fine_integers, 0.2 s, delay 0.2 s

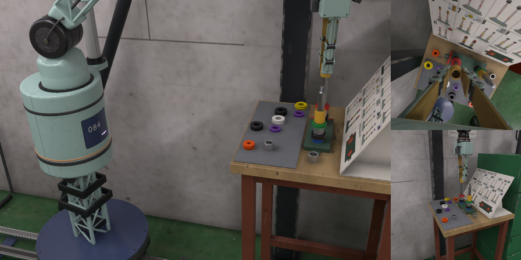R 883 294 1088, -1 -1 -100, 46 -89 0, 30. Base. Camera 1267 -1086 1653, -47 73 -49, 86 51 -5
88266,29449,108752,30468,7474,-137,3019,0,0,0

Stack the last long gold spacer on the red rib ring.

88237,29451,102585,30522,7488,12,2520,-6,0,0
